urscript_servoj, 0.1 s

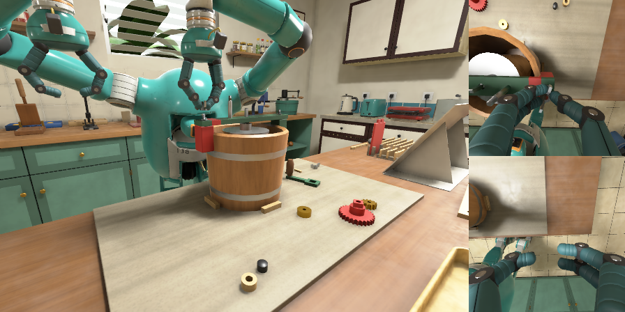R joints 129 88 -70 107 -63 109 -54, 431 -284 287, -2 -1 -100, 29 -96 0, 29, tips 0 -24 129, 12 22 131, -12 23 131. L joints 138 40 -73 86 -66 100 4, 460 -23 275, 1 -1 -100, 27 -96 1, 5, tips 0 13 144, 12 -6 146, -12 -13 146. Torso joints 385. Base. Camera 967 -123 296, -91 31 -28, 33 95 0
servoj([2.2579, 1.5436, -1.2228, 1.8747, -1.0939, 1.9003, -0.9344]) # right
rq_move(196) # right
set_thumb([0.000, -0.024, 0.129]) # right
set_index([0.012, 0.022, 0.131]) # right
set_middle([-0.012, 0.023, 0.131]) # right
servoj([2.4006, 0.7003, -1.2768, 1.4933, -1.1568, 1.7465, 0.0773]) # left
rq_move(245) # left
set_thumb([0.000, 0.013, 0.144]) # left
set_index([0.012, -0.006, 0.146]) # left
set_middle([-0.012, -0.013, 0.146]) # left
set_torso([0.385])
set_base([0.000, 0.000, 0.0000])

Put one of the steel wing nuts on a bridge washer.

set_thumb([0.000, -0.024, 0.130]) # right
set_middle([-0.012, 0.023, 0.130]) # right
servoj([2.3918, 0.7010, -1.2800, 1.5034, -1.1637, 1.7369, 0.0806]) # left
rq_move(255) # left
set_thumb([0.000, 0.000, 0.138]) # left
set_index([0.012, 0.002, 0.142]) # left
set_middle([-0.012, -0.001, 0.141]) # left
